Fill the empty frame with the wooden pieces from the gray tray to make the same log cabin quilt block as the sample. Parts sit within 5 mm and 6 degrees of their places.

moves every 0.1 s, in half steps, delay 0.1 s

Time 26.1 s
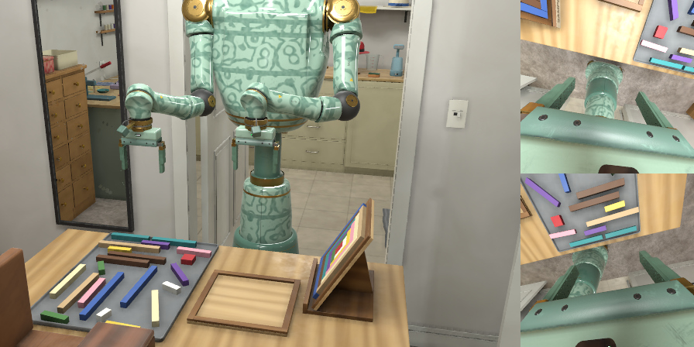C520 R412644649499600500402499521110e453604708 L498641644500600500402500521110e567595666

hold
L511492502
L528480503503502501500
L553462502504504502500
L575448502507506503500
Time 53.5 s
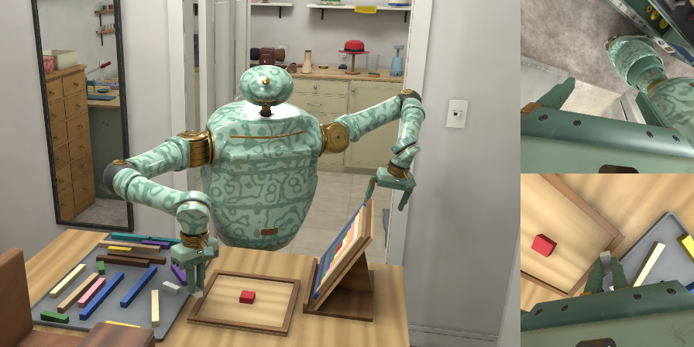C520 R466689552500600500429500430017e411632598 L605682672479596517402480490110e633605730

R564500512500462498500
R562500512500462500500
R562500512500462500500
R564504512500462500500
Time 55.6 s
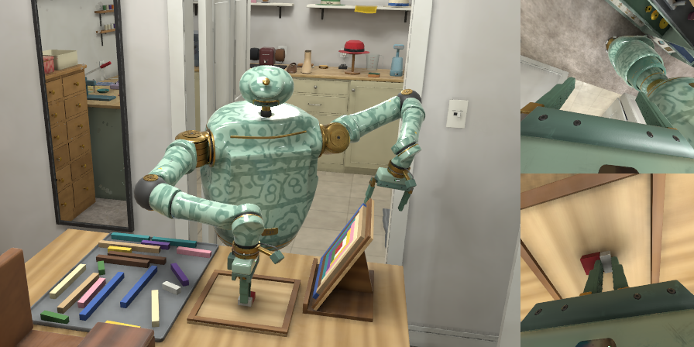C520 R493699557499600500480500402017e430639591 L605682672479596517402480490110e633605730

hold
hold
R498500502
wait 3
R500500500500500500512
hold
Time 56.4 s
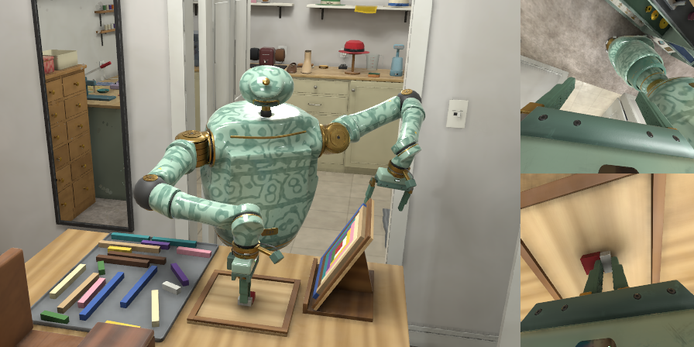C520 R493699557499600500480500402017e430640591 L605682672479596517402480490110e633605730

hold
hold
R496490502
R490472504500504500500
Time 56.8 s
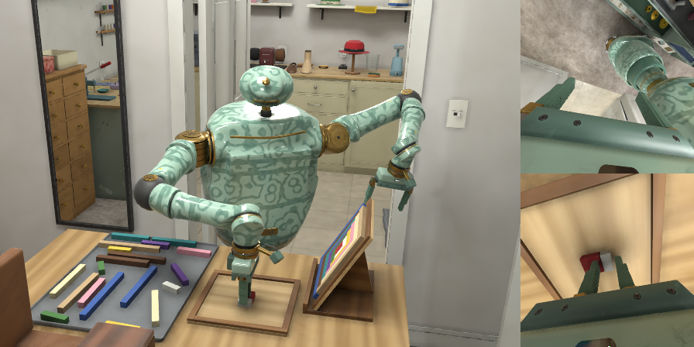C520 R493699557499600500480500402029e430640591 L605682672479596517402480490110e633605730

R466460511498510500500
R433464523498516500500
R405480532500522500500
R393492536502524500500
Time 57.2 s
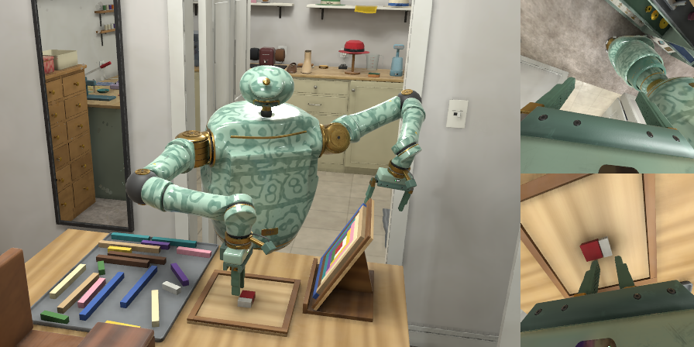C520 R484692560499600499472499404029e417635595 L605682672479596517403480490110e633605730

R389498538502524500500
R393498538502524500500
R395502536502524500500
R395506536502522500500
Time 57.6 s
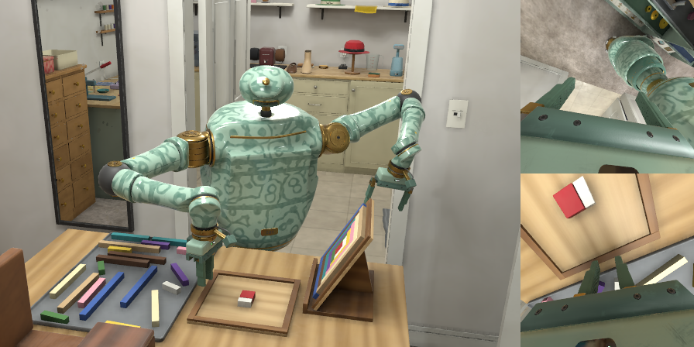C520 R461692568500600499456499410029e398634607 L605682672479596517403480490110e633605730

R415518529500520502500
R443534520500516502500
R472542511502510500500
R490536504
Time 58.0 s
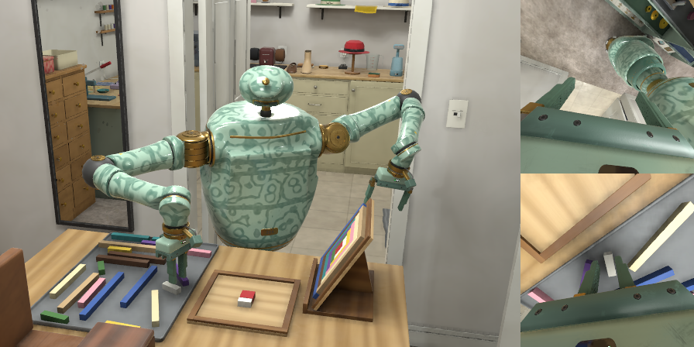C520 R446697573499600500445499417029e389636616 L605682672479596517402480490110e633605730

R496522500
R500508500
hold
hold
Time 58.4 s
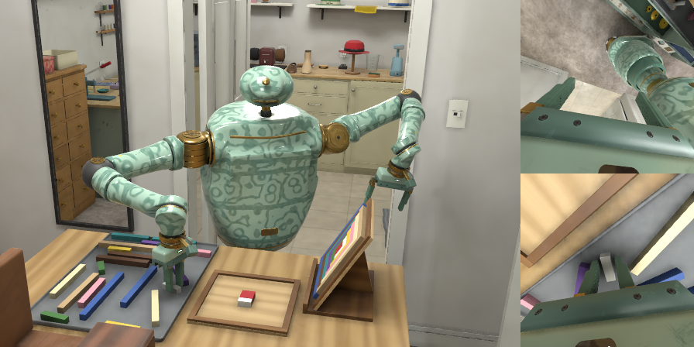C520 R446701573500600500444500417029e389636616 L605682672479596517402480490110e633605730

hold
R500500500500500500481
hold
hold
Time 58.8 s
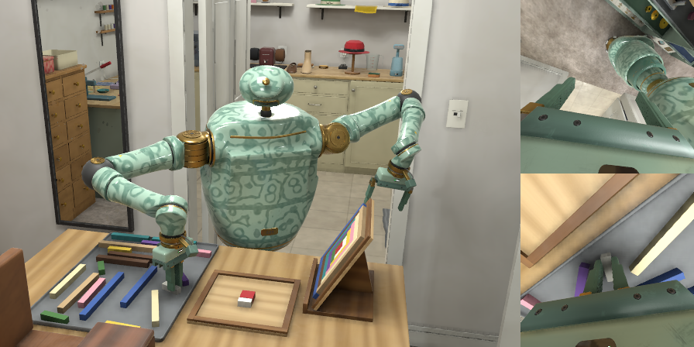C520 R446701573500600500444500417017e389636616 L605682672479596517402480490110e633605730

hold
R500488502500500500493
R500468502
R504454498498508500500
R516454495500522500500
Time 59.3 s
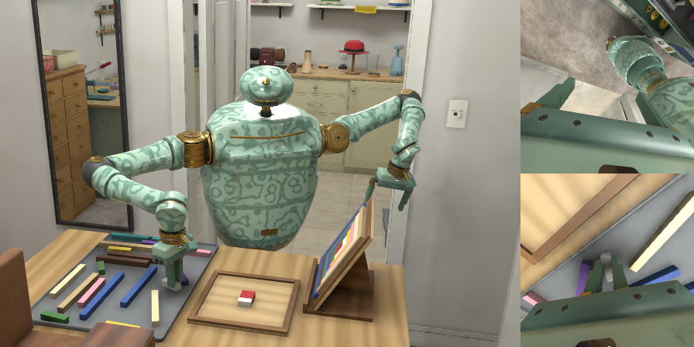C520 R446696573500600500442499418017e389635617 L605682672479596517402480490110e633605730

R530464491500532502500
R542476486502536502500
R548486486500538500500
R547492484500538500500
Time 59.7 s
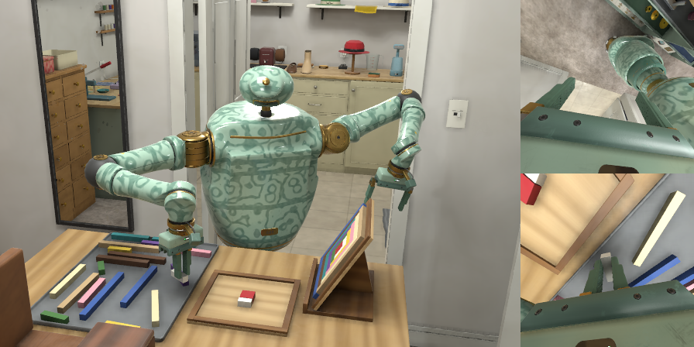C520 R454690571499600500424499435017e394633610 L605682672479596517402480490110e633605730

R549494484500538500500
R549498484500538498500
R550498486498538498500e535486473
R548498486500538500500
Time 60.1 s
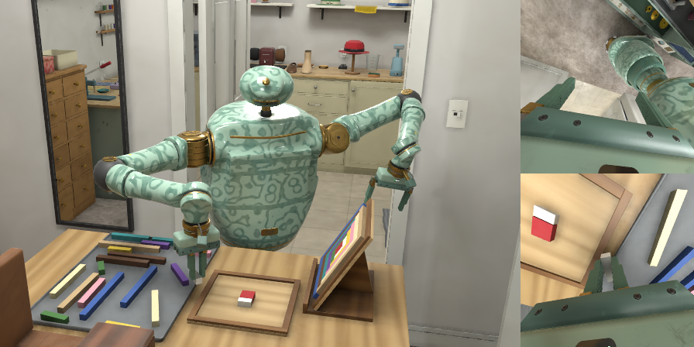C520 R463690568499600501410500456017e400632605 L605682672479596517402480490110e633605730

R549498484500538500500
R549500484500538500500
R549500484498538500500
R550502486498538500500
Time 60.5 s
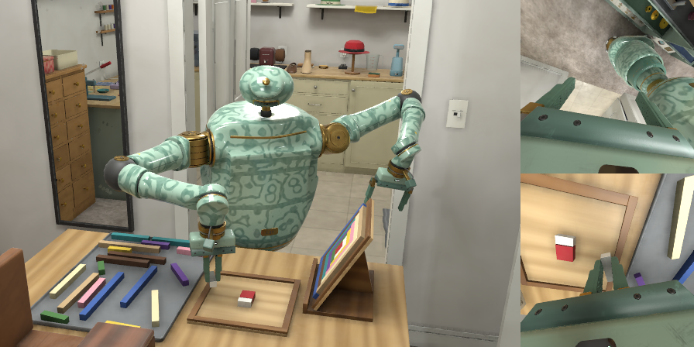C520 R473689564499600501402499482017e409630599 L605682672479596517402480490110e633605730

R548506486500538500500
R548508486500538498500
R542514486500532498500
R532520491498526500500
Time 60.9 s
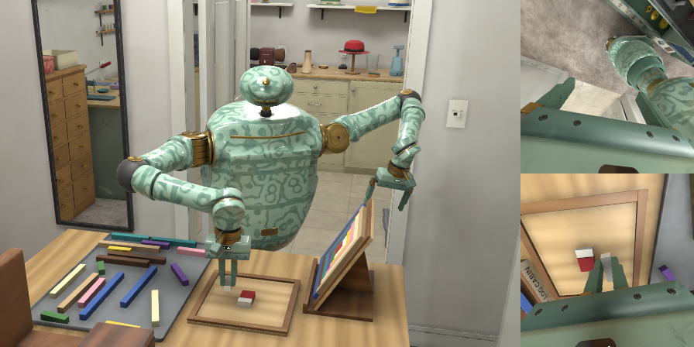C520 R484692561500600501401500512017e421629594 L605682672479596517402480490110e633605730

R518518495498516500500
R508508498
R500502500500502498500
hold
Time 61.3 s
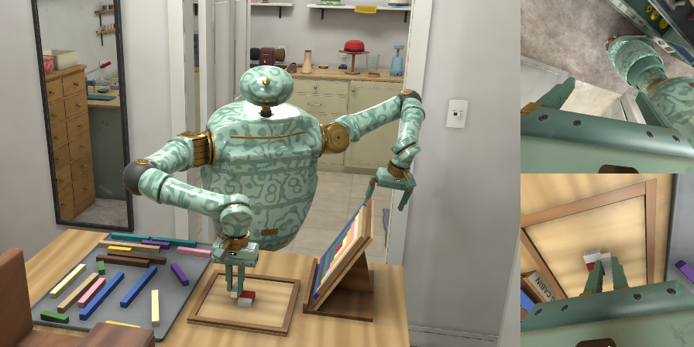C520 R487694560500600500402500520017e423630593 L605682672479596517402480490110e633605730

hold
R500506500
R498514500
R498520500500502500500
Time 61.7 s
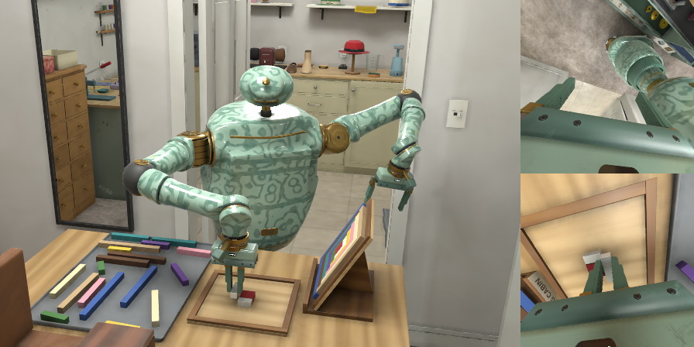C520 R487696560500600501402500520017e423630593 L605682672479596517402480490110e633605730

R498520500
R502516502
R504508500
hold
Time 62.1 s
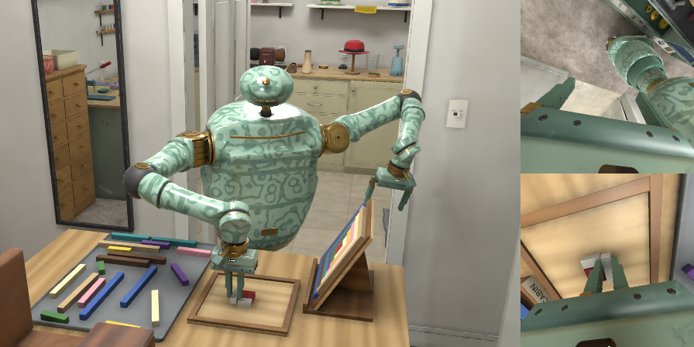C520 R487699560500600501402500521017e423632593 L605682672479596517402480490110e633605730

hold
hold
R500500502500500500512
hold
hold
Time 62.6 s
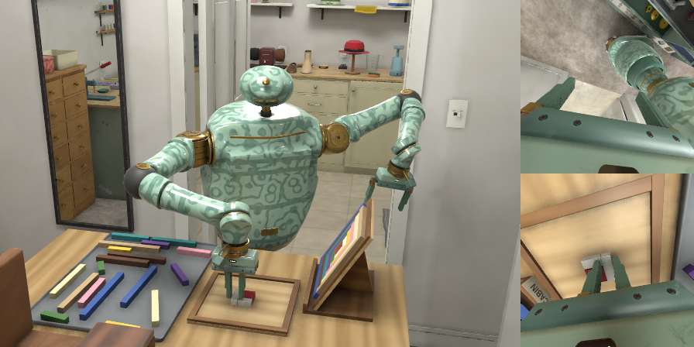C520 R487699560500600501402500521029e424632592 L605682672479596517402480490110e633605730

hold
R496488502500498500500
R490470504
R468462513500494500500
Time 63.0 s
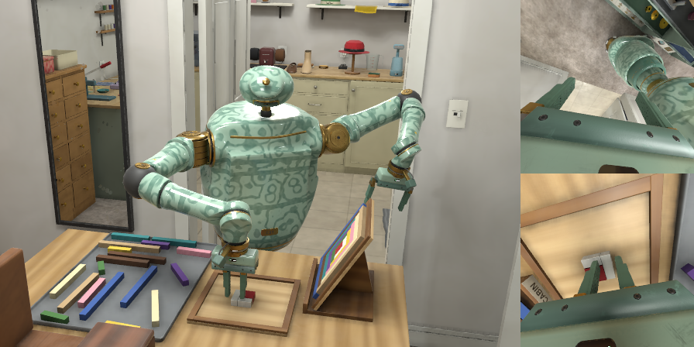C520 R486697560500600501402500520029e423631593 L605682672479596517402480490110e633605730

R437468526500490500500
R409480537500486500500
R398490544500484500500
R396496544500484500500
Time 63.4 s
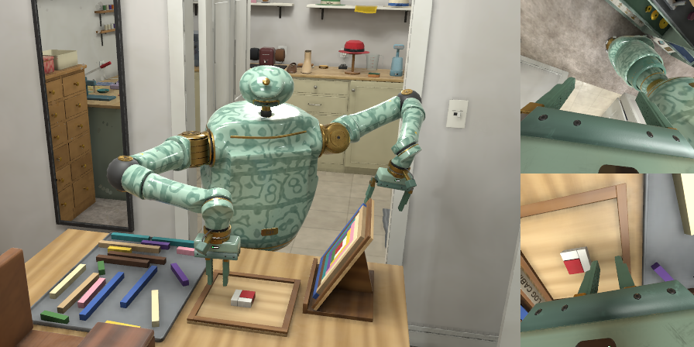C520 R470692567500600500401500511029e406629601 L605682672479596517402480490110e633605730

R398498544500486500500
R398500544502486502500
R398500544502484502500
R398500544502484502500
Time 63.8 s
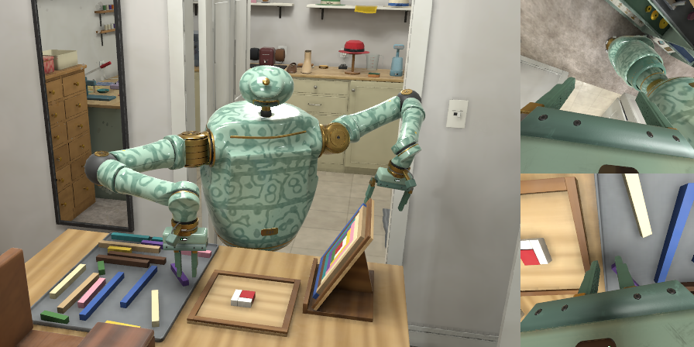C520 R449692576500600499400500500029e389631616 L605682672479596517403480490110e633605730

R398500544500484502500
R396502544500484500500
R394500544500484500500
R396500544502486502500
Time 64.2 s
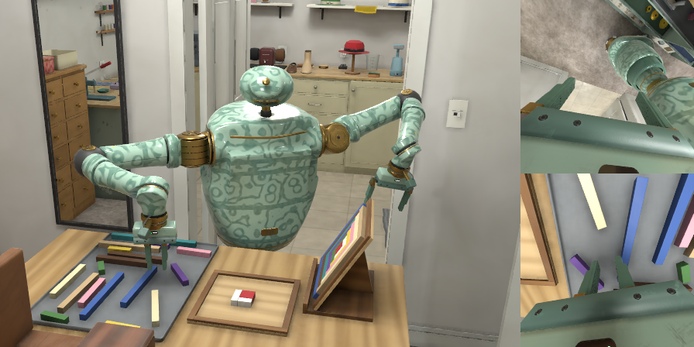C520 R428692585501600499401501488029e376633637 L605682672479596517403480490110e633605730

R396500544502486502500
R398500542500486502500e476512597
R400500542500484502500e483518593
R400502542500484502500
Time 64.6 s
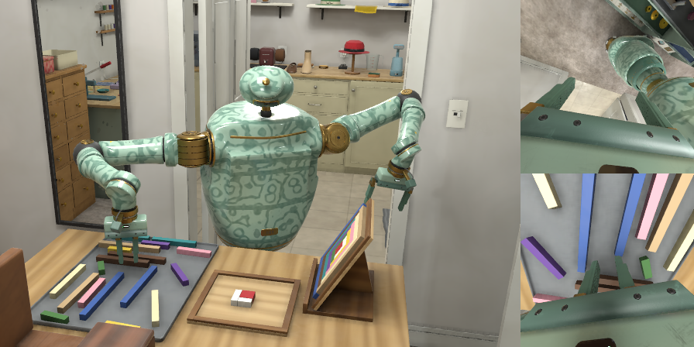C520 R406692594500600499403500478029e371635657 L605682672479596517403480490110e633605730

R401508540500486502500
R421520533500488502500
R449534522500490502500e502520540
R476538511
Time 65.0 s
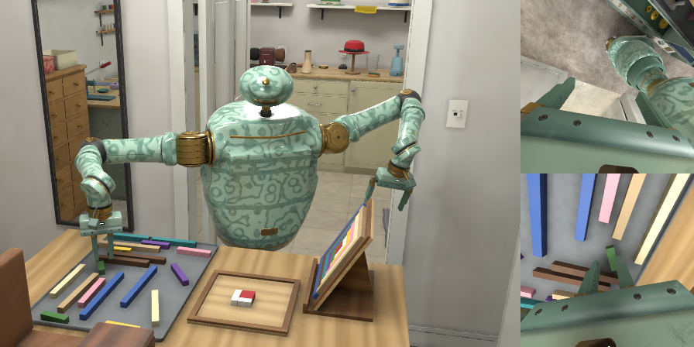C520 R390696601500600499405499469029e371638670 L605682672479596517402480490110e633605730

R490534504500498500500
R498522500
hold
hold
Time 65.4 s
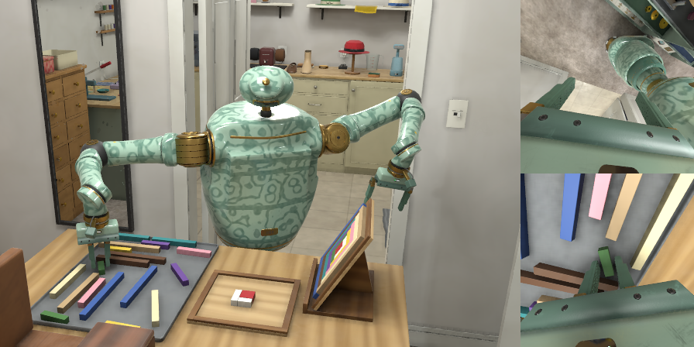C520 R389701601500600499405500468029e371640671 L605682672479596517402480490110e633605730

hold
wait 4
R500498500500500500481
hold
R500500500
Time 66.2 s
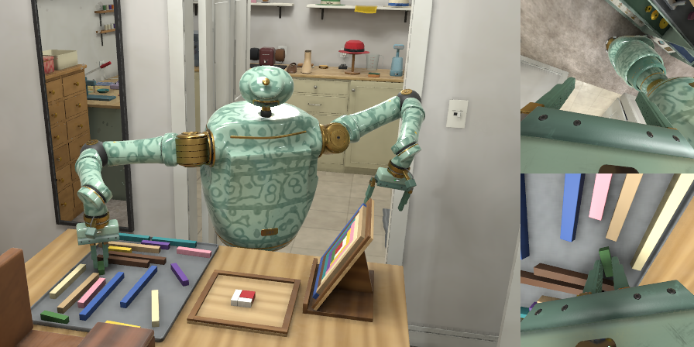C520 R389701601500600499405499468017e371640671 L605682672479596517402480490110e633605730

hold
R500488500
R500466500500500500493
R520450495500494500500
R554448486502482500500e497488468
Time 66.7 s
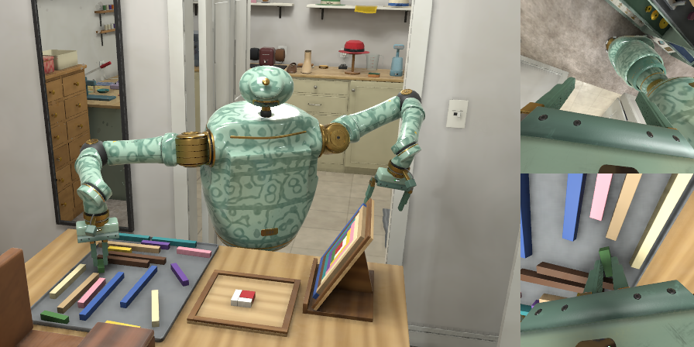C520 R389696601500600499405499468017e371638671 L605682672479596517402480490110e633605730

R585460477502474500500e500488440
R603478470502470500500e501490424
R609494470500468500500
R611498470500468500500
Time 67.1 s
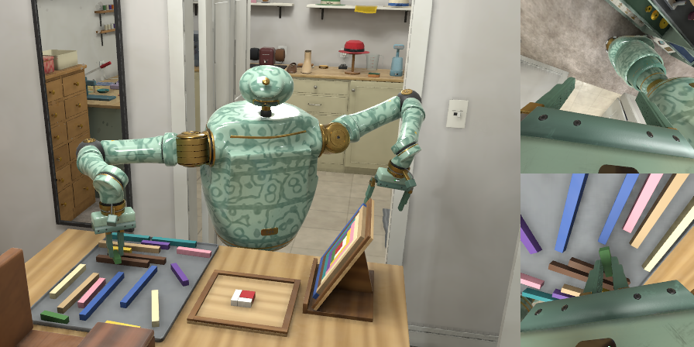C520 R407690596499600500413499451017e371635656 L605682672479596517402480490110e633605730

R611498472500468500500
R611498470500470498500
R611500468500470498500
R611500470500468498500
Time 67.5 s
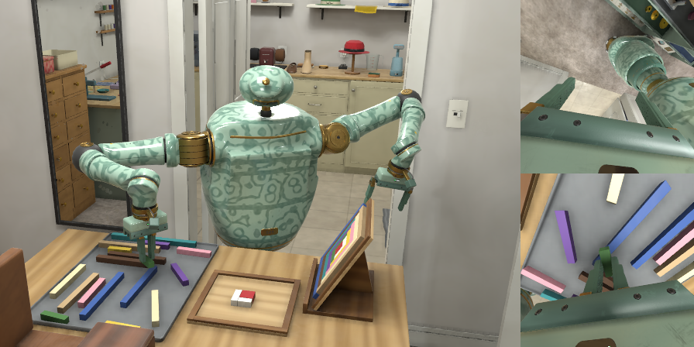C520 R430689589499600500426499432017e378632634 L605682672479596517402480490110e633605730

R613498470500468498500
R611498468500470498500e566486403
R611500468500470498500
R611500468498468500500
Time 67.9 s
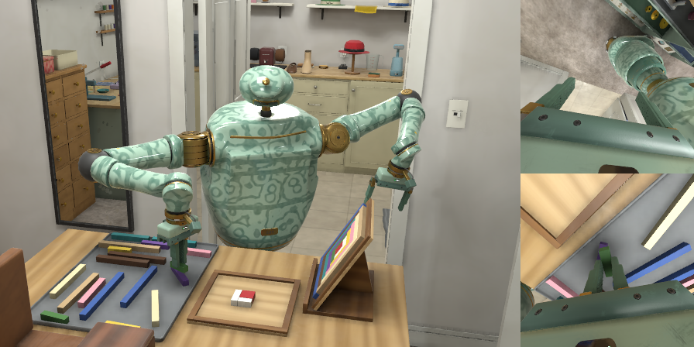C520 R451690584499600500441500419017e388631618 L605682672479596517402480490110e633605730

R613500470498468498500
R613498468500468498500
R609500468500470498500
R605506470498472498500
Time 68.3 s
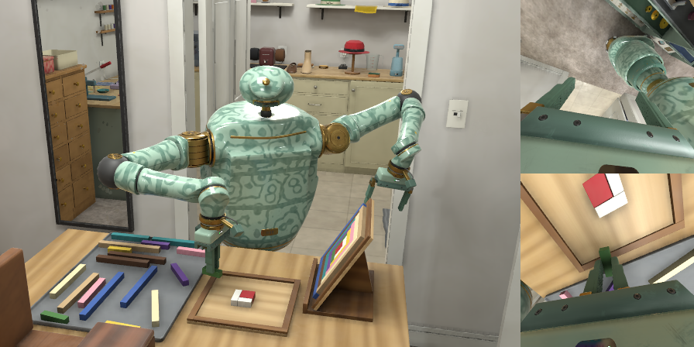C520 R477689576499600501464500407017e412629598 L605682672479596517402480490110e633605730

R589514475498474498500
R563522480498480498500
R536522487500488498500
R512512494
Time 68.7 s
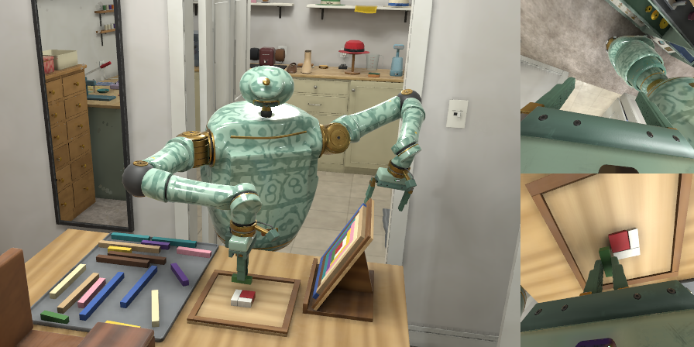C520 R492692572499600501479500402017e424631592 L605682672479596517402480490110e633605730

hold
hold
hold
hold
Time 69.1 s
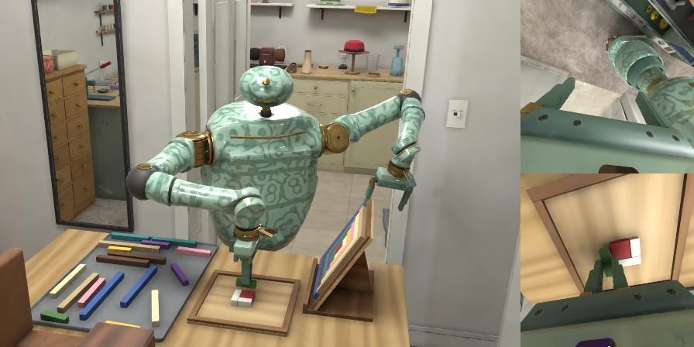C520 R494694571500600501480500402017e426633592 L605682672479596517402480490110e633605730

R500506500
R502514500498500500500
R502522500
R500522500
R498516498
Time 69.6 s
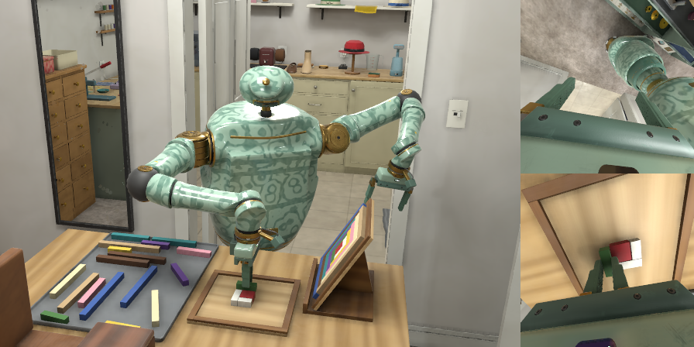C520 R494697571499600500481500402017e426635592 L605682672479596517402480490110e633605730

R498508498
hold
R500500500
hold
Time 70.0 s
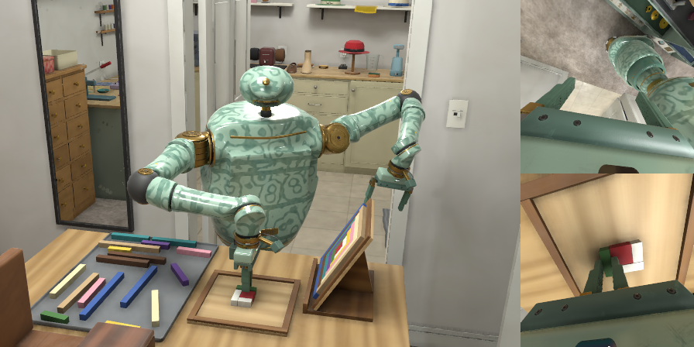C520 R494699571500600500480500402017e426636592 L605682672479596517402480490110e633605730

hold
R500500500500500500512
hold
hold
hold
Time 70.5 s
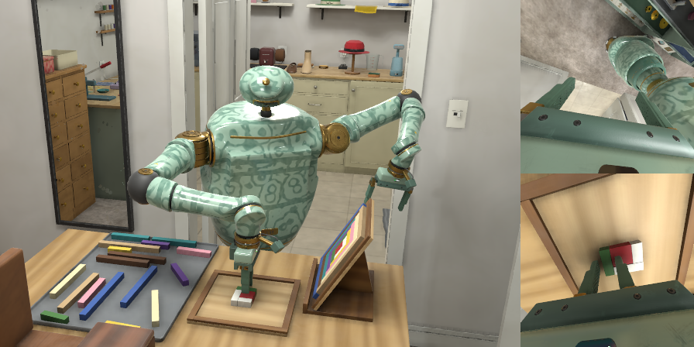C520 R494699570500600500480500402029e426636592 L605682672479596517402480490110e633605730

R496490500
R490472498500502500500
R470462491
R435466480500502500500
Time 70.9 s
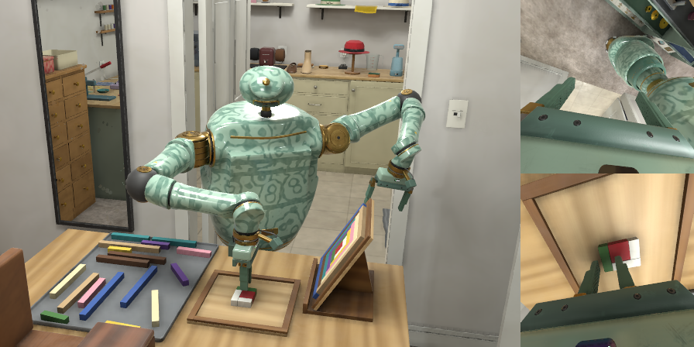C520 R492695570500600500480499402029e424633592 L605682672479596517402480490110e633605730

R407478474500504500500
R397490470
R397498470500504500500
R395500468
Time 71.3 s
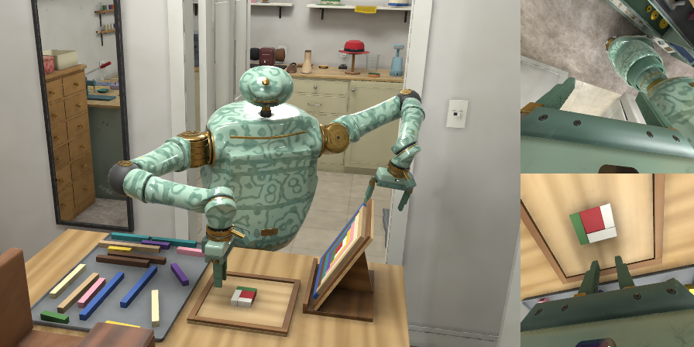C520 R471692564500600500477500403029e409633599 L605682672479596517403480490110e633605730

R395500468500504500500
R395498468
R395498468500504502500
R397500470500504502500
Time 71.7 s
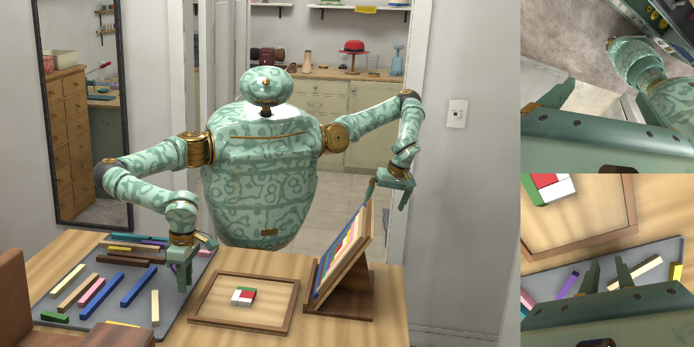C520 R449692557500600500475500403029e398634607 L605682672479596517402480490110e633605730

R395500468500504502500
R395500468498504502500
R395500468498504502500
R397498470500504500500
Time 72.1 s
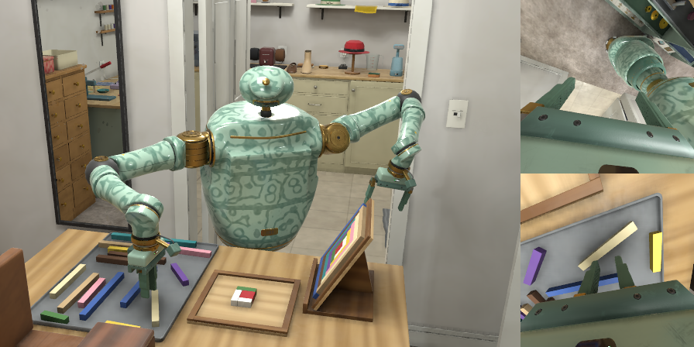C520 R427692550499600500472500404029e392634613 L605682672479596517402480490110e633605730

R395498468500504500500e489494514
R395500468498504502500
R395498468498504502500
R397500468498504502500
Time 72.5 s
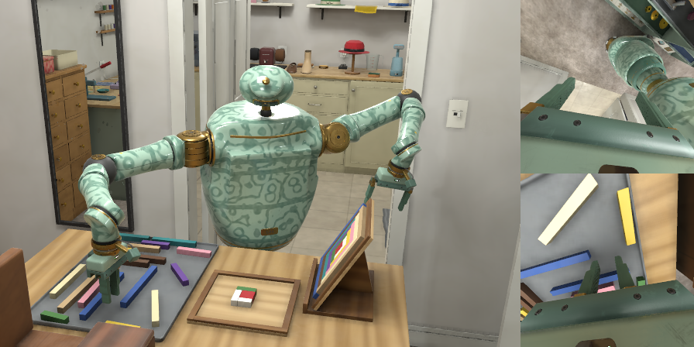C520 R405692544500600500470500405029e391634614 L605682672479596517402480490110e633605730

R399502468
R401506468498504502500
R421518475
R451534484498502502500
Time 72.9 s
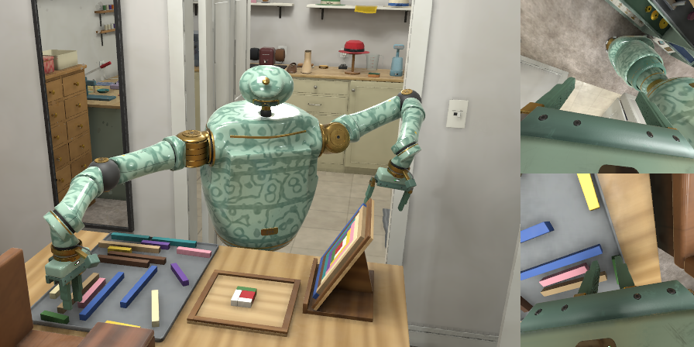C520 R386694538500600500467500405029e395636610 L605682672479596517402480490110e633605730

R478540491
R492534496
R500520498
R500508500
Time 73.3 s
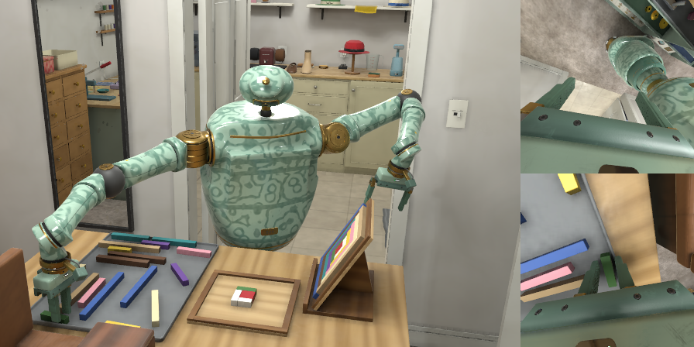C520 R383701537499600500467500406029e398639608 L605682672479596517402480490110e633605730

hold
hold
hold
R500500500500502500481
hold
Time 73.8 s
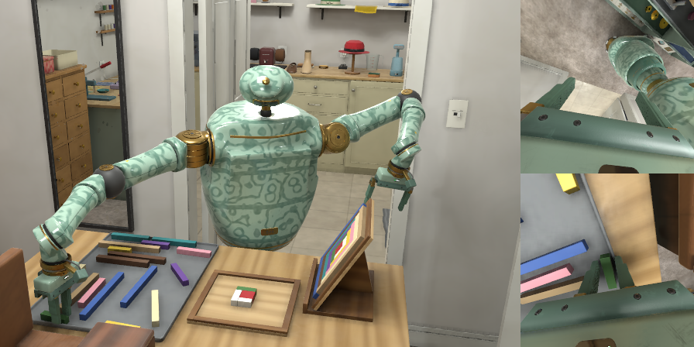C520 R383701537499600500467499406017e398639608 L605682672479596517402480490110e633605730

R500498502500500500500
hold
R500486500500500500493
R500466500
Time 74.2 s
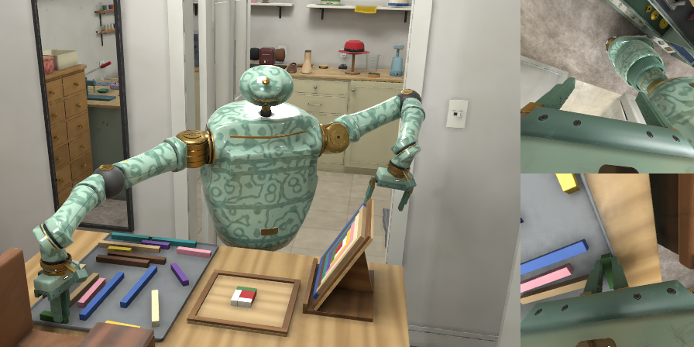C520 R383700537499600500467499406017e397638608 L605682672479596517402480490110e633605730

R520450503500508500500
R552446510500522500500
R585458517500532500500e477476517
R605476520502536498500e485480515
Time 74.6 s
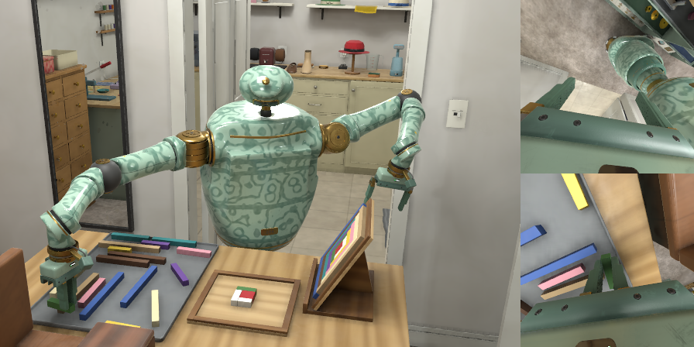C520 R392690538498600499455498411017e393634611 L605682672479596517402480490110e633605730

R613492522502538498500
R615498522502540498500
R615500522502540498500
R617500522502540498500
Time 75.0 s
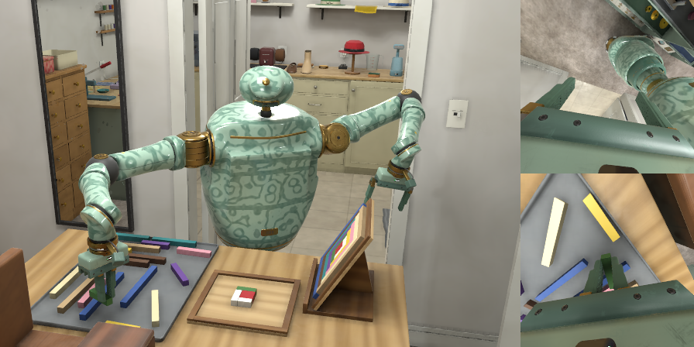C520 R412689542498600499434498425017e393632612 L605682672479596517402480490110e633605730

R617500522502538498500
R617500522500538498500
R615500520500538498500
R615500520502540498500e543486466
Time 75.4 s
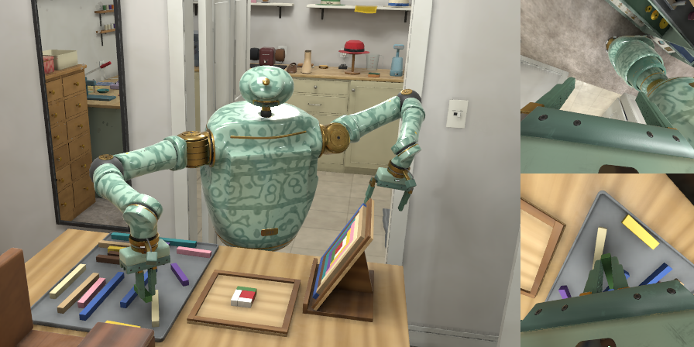C520 R439689546499600500414499449017e399631606 L605682672479596517402480490110e633605730

R613498522502538498500
R613498522500538500500
R613500522500538500500
R613500520500538500500
